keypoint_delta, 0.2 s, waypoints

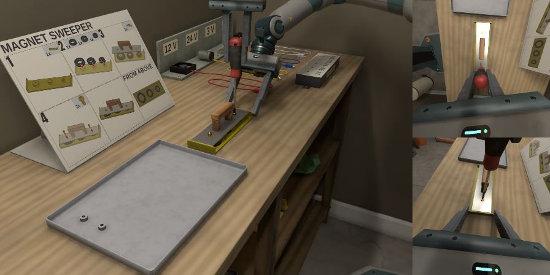R 96 451 1003, -35 71 -62, -87 0 49, 75. L 74 293 963, 0 100 0, -95 0 31, 32. Camera 473, 0 48 88, 100 0 0

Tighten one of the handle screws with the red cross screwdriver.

R499500500493500504509500493 L500505500530500490470500509
